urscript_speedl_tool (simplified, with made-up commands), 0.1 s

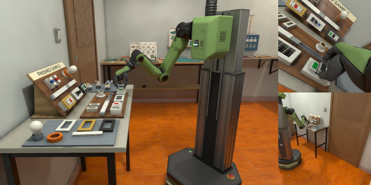R -120 328 1256, -3 100 2, -100 -3 1, 26, tips 15 26 124, 24 67 125, 6 68 125, -10 43 56. Base. Camera 1200, 0 28 96, 100 1 0

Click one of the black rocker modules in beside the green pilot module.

speedl(in_tool([0.001, -0.002, 0.054, 0.00, 0.00, 0.00]), a=5)
rq_move(225)
set_thumb([0.000, 0.000, 0.000])
set_index([0.000, 0.000, 0.000])
set_middle([0.000, 0.000, 0.000])
set_ring([0.000, 0.000, 0.000])
set_base([0.000, 0.000, 0.00])
